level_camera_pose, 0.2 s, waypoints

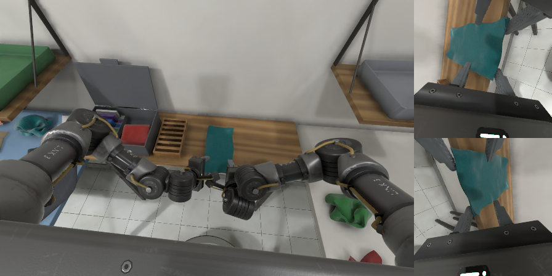R 90 655 317, -1 57 82, 6 -82 57, 48. L -3 656 330, 36 67 65, -7 72 -69, 54. Base. Head 6 54. Camera 679, 0 81 58, 100 0 0
R522664329499557582506418557048 L499664333536567565493572431054 B500500500 E500500

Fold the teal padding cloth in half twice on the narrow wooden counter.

R522663329499557582506418557048 L499663332536567565493572431054
